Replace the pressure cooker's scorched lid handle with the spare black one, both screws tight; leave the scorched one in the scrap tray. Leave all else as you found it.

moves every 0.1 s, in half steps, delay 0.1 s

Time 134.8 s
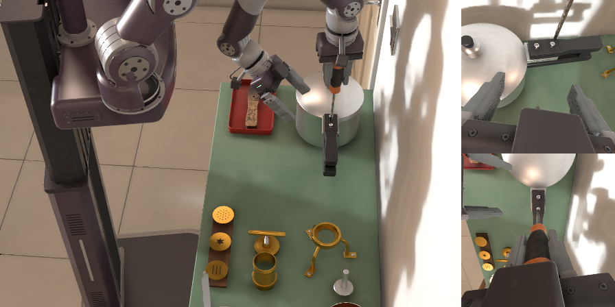C549 R554802570500600500599500512030e505699552 L536835581568567471460500408093e508728593

hold
R497498501500484500500
R500500500500466500500
R500502500500442500500
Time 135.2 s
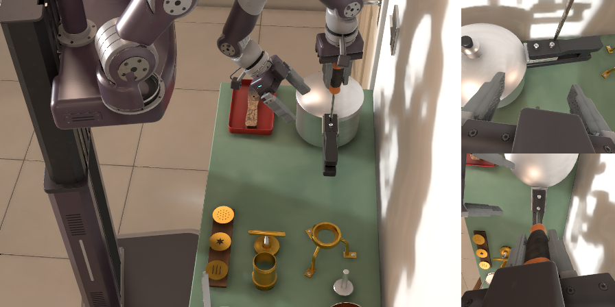C549 R554802570500600500598500520030e505699552 L536835581568567471460500408093e508728593

R500504500500422500500
R500504500500408500500
R500504500500408500500
R499502502501424498500
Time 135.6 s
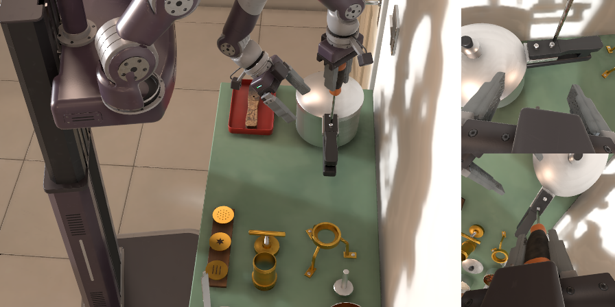C549 R555803569500600500571500570030e506700552 L536835581568567471460500408093e508728593

R499500502501446498500
R497500501500464500500
R498500499500478500500
R498500499500488500500
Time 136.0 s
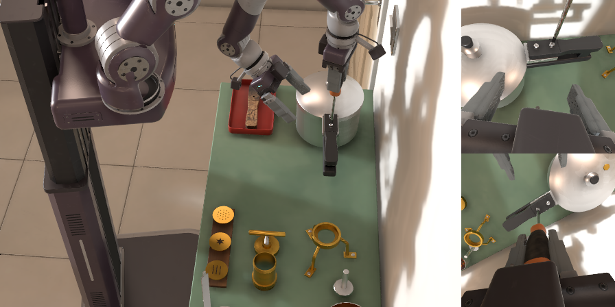C549 R555804570500600500541500591030e506701552 L536835581568567471460500408093e508728593

R497502501
R497506501
R497508501500508500500
R496506498500546500500
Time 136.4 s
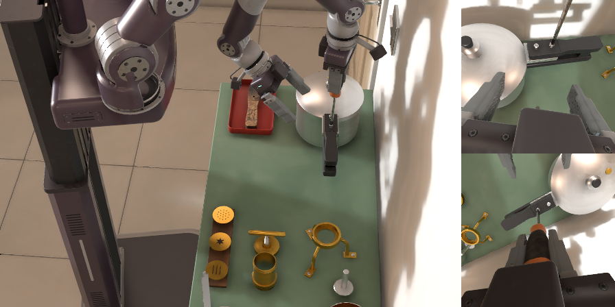C549 R555805570500600500538500592030e506701552 L536835581568567471460500408093e508728593

R496502498501588498500
R496502498501610498500
R496502500500614500500
R496502500500614500500
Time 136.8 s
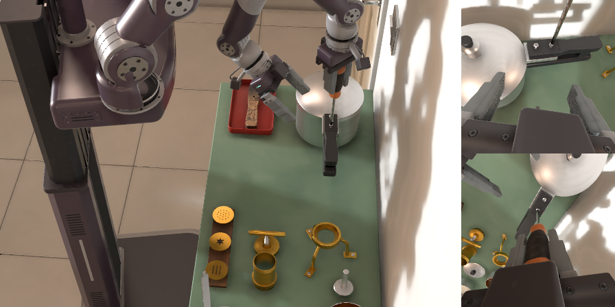C549 R555805569500600500585499552030e506702552 L536835581568567471460500408093e508728593

R496502500500614500500
R496502500500616500500
R495502502500614500500
R497502503500614500500
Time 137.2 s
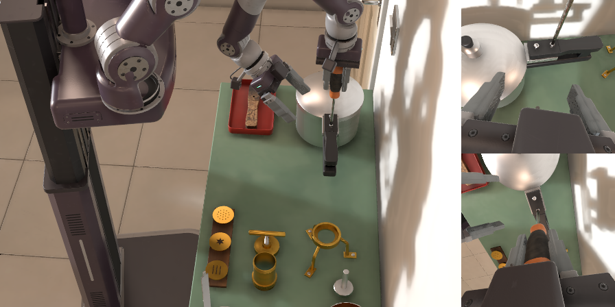C549 R554805569500600500596500473030e506701552 L536835581568567471460500408093e508728593

R497502501500614500500
R497502501500614500500
R497502501500614500500
R497502501501614498500
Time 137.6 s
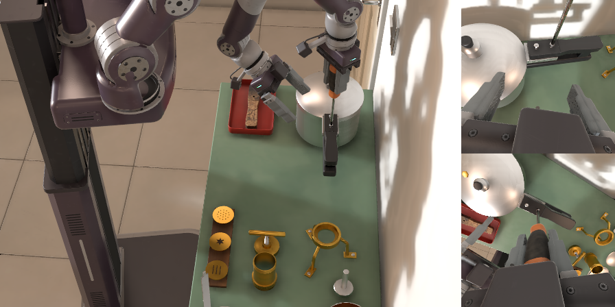C549 R554806570500600499545499411030e506701552 L536835581568567471460500408093e508728593

R497502501501612498500
R497502501501612498500
R499500502502616501500
R499500502502614501500
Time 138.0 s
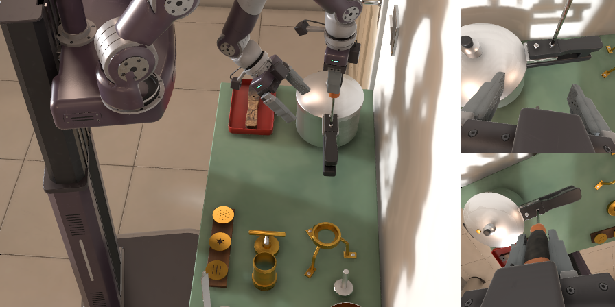C549 R554806570500600500465500406030e506701552 L536835581568567471460500408093e508728593

R499500502500616500500
R499500502501614498500
R498500499501612498500
R500500500501614498500
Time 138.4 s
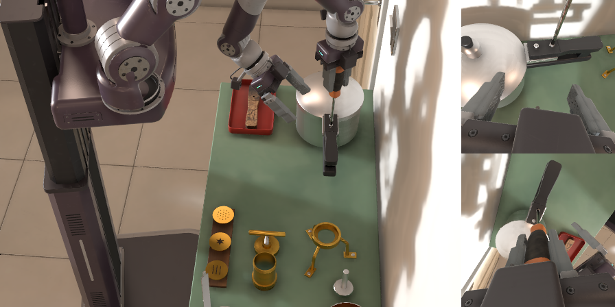C549 R555806570500600500407500464030e506702553 L536835581568567471460500408093e508728593

R500500500501612498500
R500500500501612498500
R500500500501604498500
R498500499500568500500
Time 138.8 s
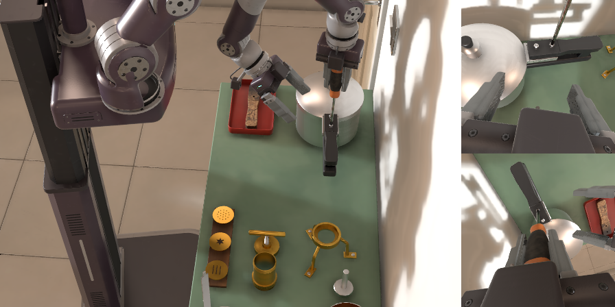C549 R555806570500600500410500544030e506702552 L536835581568567471460500408093e508728593

R498500499500524500500
hold
hold
R497492501501500498500
R497486501501492498500
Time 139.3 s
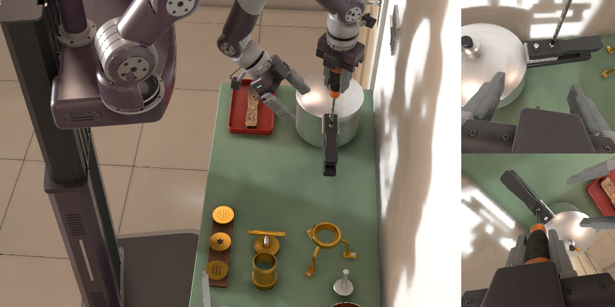C549 R555806570500600500420500560030e506702552 L536835581568567471460500408093e508728593

R497486501500452500500
R497494501500408500500
R497498503500384500500
R495498502500384500500
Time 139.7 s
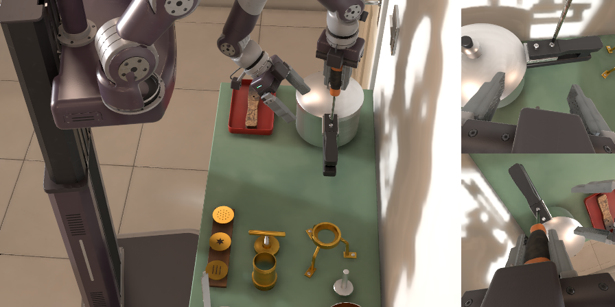C549 R555804570500600500405500530030e506701552 L536835581568567471460500408093e508728593

R496496500500382500500
R496498498499384502500
R496498498499384502500
R496498500500382500500
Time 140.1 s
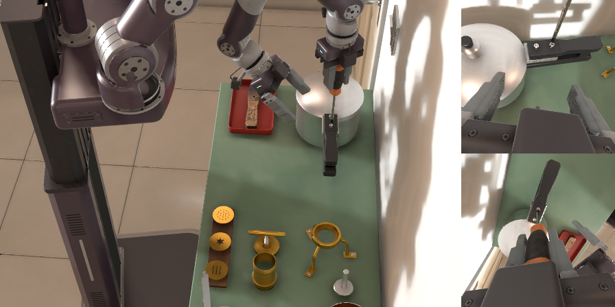C549 R555804570500600500415500447030e506701552 L536835581568567471460500408093e508728593

R496498500500382500500
R494498498500382500500
R496498498500382500500
R496498498500382500500
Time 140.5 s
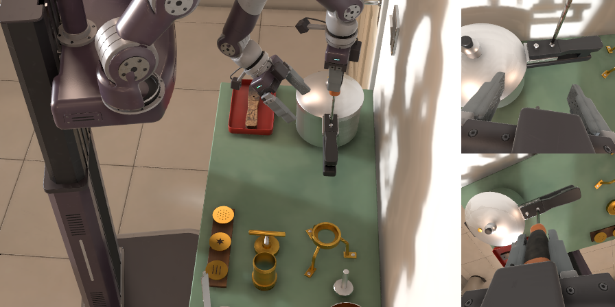C549 R554804570500600500485500401030e505701552 L536835581568567471460500408093e508728593

R496498498500380500500
R499498497500380500500
R499496497498382499500
R498496499498382499500
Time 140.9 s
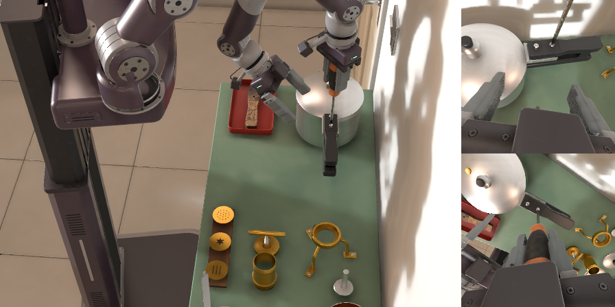C549 R554804570500600500566500425030e505701552 L536835581568567471460500408093e508728593

R498498499500382500500
R500498500500382500500
R500498500500382500500
R500498500500380500500
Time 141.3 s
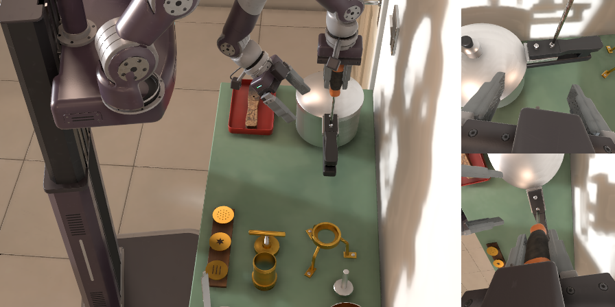C549 R555804569500600500600500502030e506701552 L536835581568567471460500408093e508728593

R500498500500380500500
R499498502500388500500
R497504501501430498500
R497512501501482498500
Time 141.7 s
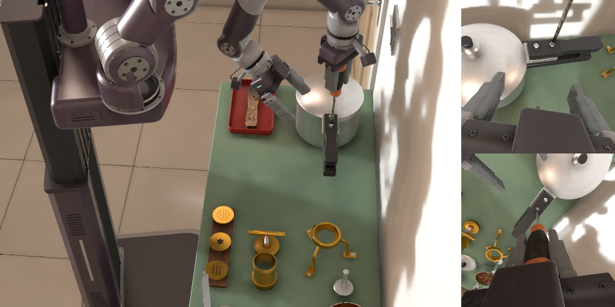C549 R555804569500600500564500576030e506701552 L536835581568567471460500408093e508728593

R498508499500544500500
R496502498500592500500
R496500498500614500500
R496500500500618500500
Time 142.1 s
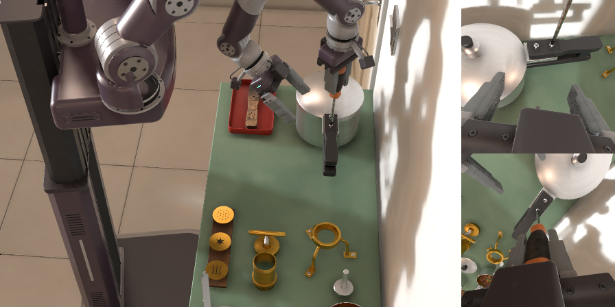C549 R555806569500600500580500560030e506702552 L536835581568567471460500408093e508728593

R496500500500616500500
R495500502500618500500
R495500502500618500500
R497500503500618500500
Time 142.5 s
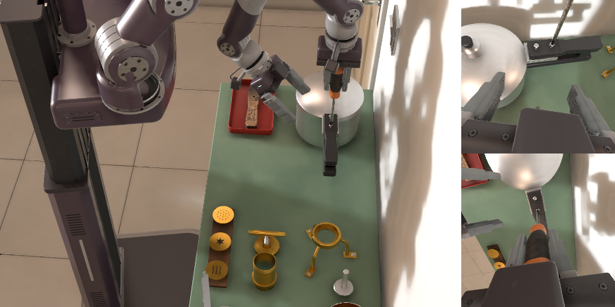C549 R555806569500600500597500478030e506702552 L536835581568567471460500408093e508728593

R497500501500618500500
R497500501500620500500
R497500501501618498500
R497500501501618498500
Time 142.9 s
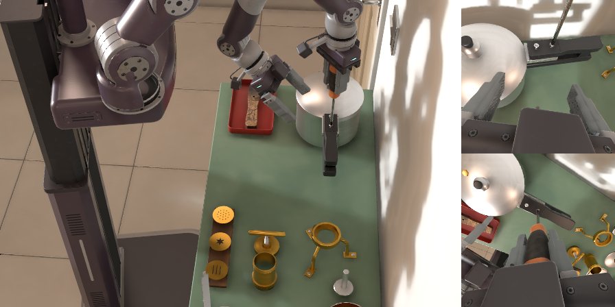C549 R554806570500600500546500411030e506702552 L536835581568567471460500408093e508728593

R499500502503618499500
R499500502502620501500
R499500502500616500500
R499500502501620498500
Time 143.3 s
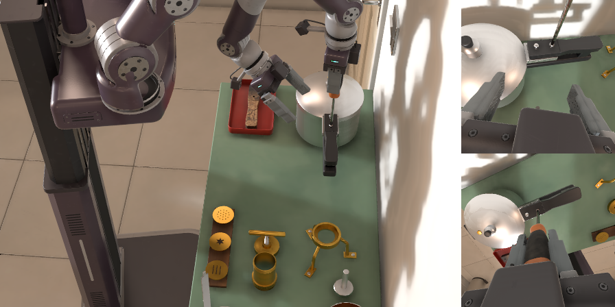C549 R554806570500600500462500407030e506702552 L536835581568567471460500408093e508728593

R499500502501620498500
R500500500501616498500
R500500500501616498500
R500500500501618498500
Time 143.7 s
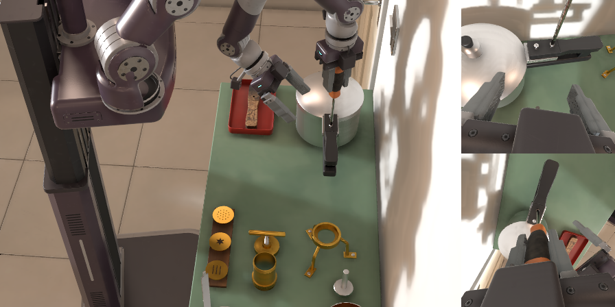C549 R555806570500600500405500469030e506702552 L536835581568567471460500408093e508728593

R500500500501618498500
R500500500501610498500
R500500500500572500500
hold
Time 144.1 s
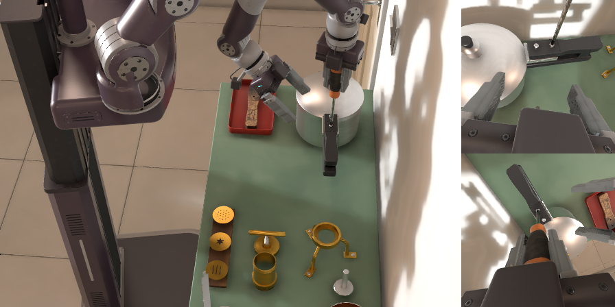C549 R555806570500600500414500551030e506702552 L536835581568567471460500408093e508728593

hold
R498500499501500498500
hold
hold
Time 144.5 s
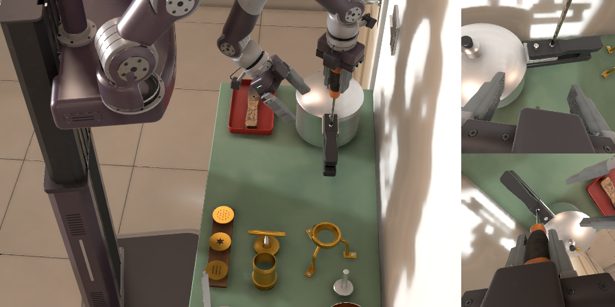C549 R555806570500600500421500561030e506702552 L536835581568567471460500408093e508728593

R499492502
R499486502500490500500
R497486501500450500500
R496492500500408500500
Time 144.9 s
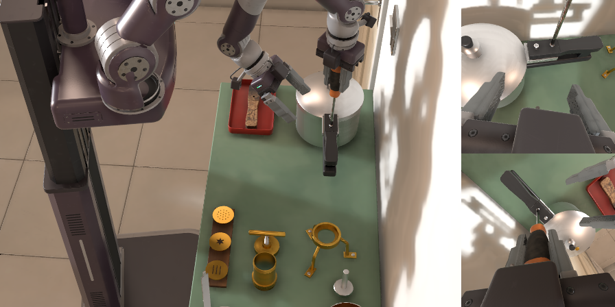C549 R555805570500600500420500559030e506702552 L536835581568567471460500408093e508728593

R495496502500386500500
R495498502500382500500
R497498501500380500500
R496498500500384500500
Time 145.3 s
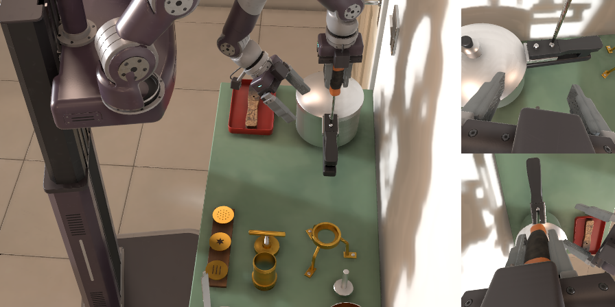C549 R555804570500600500401500487030e505701552 L536835581568567471460500408093e508728593

R496498498500382500500
R496498498500382500500
R496498498499380502500
R494498498499384502500
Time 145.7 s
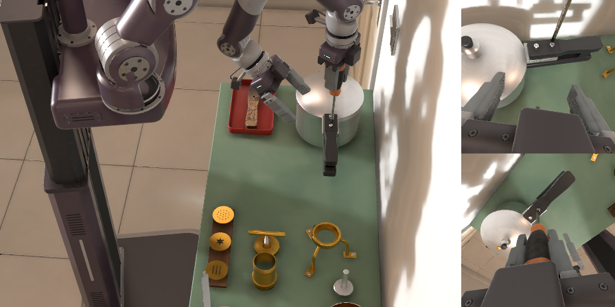C549 R555804570501600500446501416030e505701552 L536835581568567471460500408093e508728593

R496498498500384500500
R496498498500380500500
R496498498500380500500
R498498499500384500500
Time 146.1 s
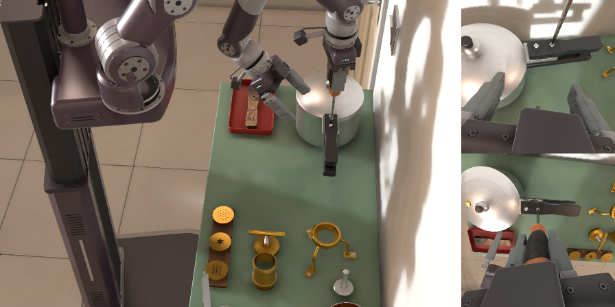C549 R554804570500600500529500404030e505701552 L536835581568567471460500408093e508728593

R498498499500382500500
R498498499498382499500
R499498497500382500500
R500498500500380500500
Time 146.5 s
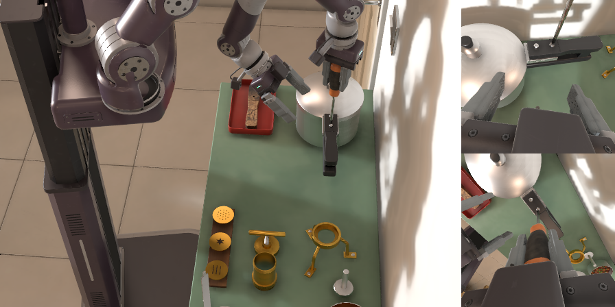C549 R554804570500600500591500459030e505701552 L536835581568567471460500408093e508728593

R500498500500382500500
R500498500501384498500
R500496500501382498500
R499498502500390500500
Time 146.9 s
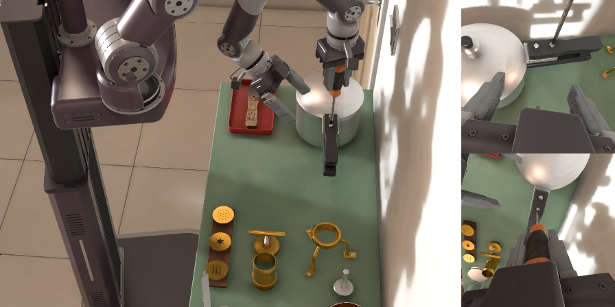C549 R555804569500600500590500544030e506701552 L536835581568567471460500408093e508728593

R497506501500430500500
R497512501500480500500
R498508499500544500500
R496502498498592499500
